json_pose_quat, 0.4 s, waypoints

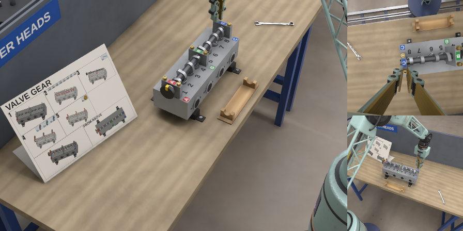R 762 -390 206, 0 0 -100, 26 96 0, 11. Camera 59 1106 1438, 35 -58 -74, -86 -51 0
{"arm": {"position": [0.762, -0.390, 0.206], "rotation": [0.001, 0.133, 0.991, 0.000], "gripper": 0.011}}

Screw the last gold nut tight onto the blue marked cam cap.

{"arm": {"position": [0.763, -0.390, 0.203], "rotation": [0.001, 0.116, 0.993, 0.000], "gripper": 0.022}}
